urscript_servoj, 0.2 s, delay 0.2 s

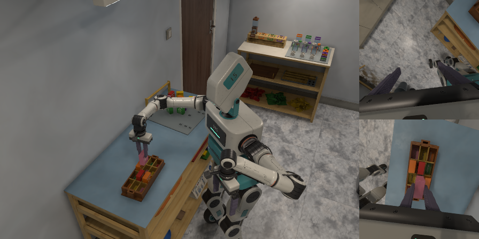R joints 83 39 -72 88 -96 103 4, 512 -217 196, -1 0 -100, 69 -72 0, 29. L joints 156 75 -123 108 -64 115 -145, 330 399 376, 0 0 -100, 0 -100 0, 128. Torso joints 390. Base. Camera 830 1096 1481, -31 -73 -61, -91 41 -2
servoj([1.4476, 0.6737, -1.2618, 1.5376, -1.6745, 1.8054, 0.0702]) # right
rq_move(197) # right
servoj([2.7269, 1.3067, -2.1389, 1.8907, -1.1216, 2.0107, -2.5387]) # left
rq_move(0) # left
set_torso([0.390])
set_base([0.000, 0.000, 0.0000])

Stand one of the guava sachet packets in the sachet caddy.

servoj([1.4828, 0.3550, -1.3060, 1.2069, -1.7382, 1.7572, 0.0701]) # right
rq_move(202) # right
set_base([0.000, 0.000, 0.0002])
